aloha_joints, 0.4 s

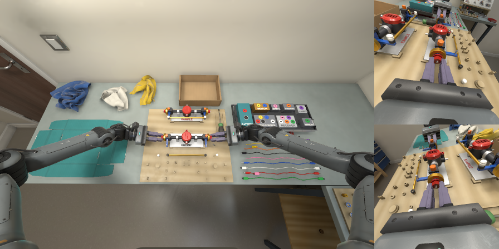R joints 63 52 -110 85 -5 44 -135, 455 -140 64, 0 93 -36, 100 0 0, 16. L joints 66 51 -115 84 0 45 -132, 457 144 62, -1 -93 -36, -100 1 0, 16. Torso joints 679. Base. Head 0 66. Camera 219 0 769, 41 0 -91, 0 -100 0
[1.153, 0.883, -2.004, 1.465, -0.008, 0.791, -2.303, 0.17, 1.106, 0.901, -1.920, 1.488, -0.080, 0.765, -2.348, 0.17, 0.679, 0.000, 0.000, 0.000, -0.002, 1.152]

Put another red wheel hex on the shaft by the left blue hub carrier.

[1.148, 0.853, -1.992, 1.481, -0.009, 0.746, -2.292, 0.00, 1.099, 0.868, -1.908, 1.501, -0.078, 0.723, -2.336, 0.00, 0.679, 0.000, 0.000, 0.000, -0.003, 1.152]
